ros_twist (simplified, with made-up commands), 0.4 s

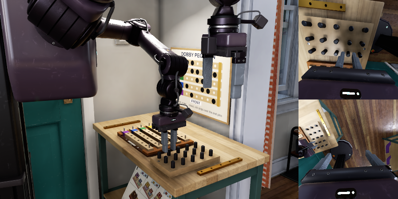R 399 -194 1131, 0 0 -100, 0 -100 0, 110. L 383 85 869, 0 0 -100, -97 -25 0, 23. Base. Camera 69 -727 1252, 28 93 -24, 96 -29 -1

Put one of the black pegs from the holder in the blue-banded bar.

right_twist: {linear: {x: 0.000, y: 0.000, z: 0.000}, angular: {x: 0.00, y: 0.00, z: 0.00}}
right_gripper: {position: 0.110}
left_twist: {linear: {x: 0.000, y: -0.001, z: -0.025}, angular: {x: 0.00, y: 0.00, z: 0.00}}
left_gripper: {position: 0.023}
cmd_vel: {linear: {x: 0.000, y: 0.000}, angular: {z: 0.000}}
